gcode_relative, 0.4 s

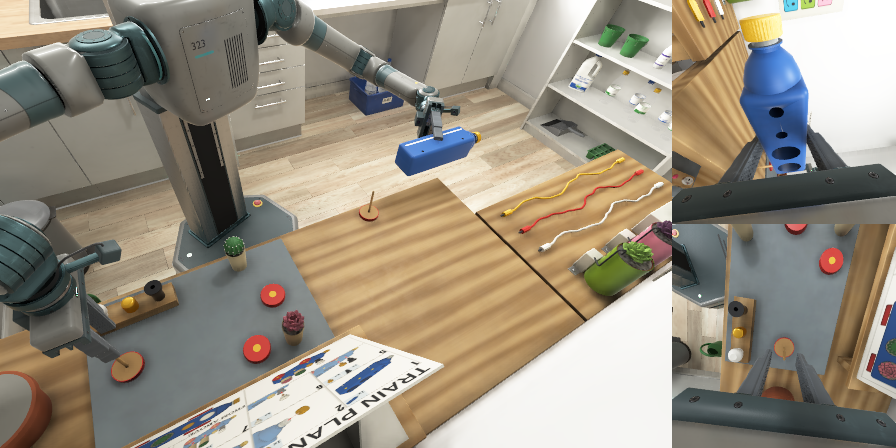R 442 -562 917, 0 0 -100, 92 -40 0, 44. L 632 285 929, 52 -85 0, 0 0 100, 69. Base. Camera 844 -518 1506, -34 54 -77, 79 60 7

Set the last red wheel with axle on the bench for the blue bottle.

T1 G91 G1 X-0.6 Y-4.3 Z-2.6
T2 G91 G1 X0.0 Y0.0 Z0.0 A0.0 B0.0 C0.0 S59.6
